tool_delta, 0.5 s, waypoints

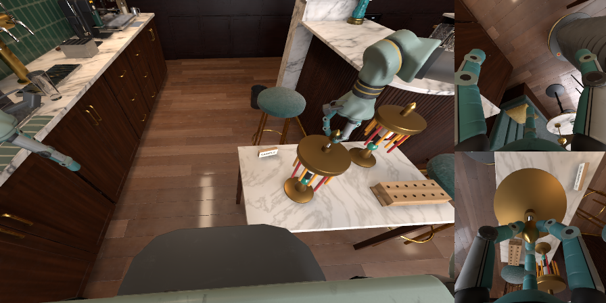R 350 383 392, 0 100 0, 30 0 95, 21, tips 0 -18 146, 17 9 146, -16 9 146. L -416 300 208, 0 100 0, 100 0 6, 142, tips 0 82 147, 71 -41 147, -71 -41 147. Base. Camera 760, 0 76 64, 100 0 0

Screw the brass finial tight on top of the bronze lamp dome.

R501500514500500500485t500512495i484490491m514494493 L500500500 B500500500
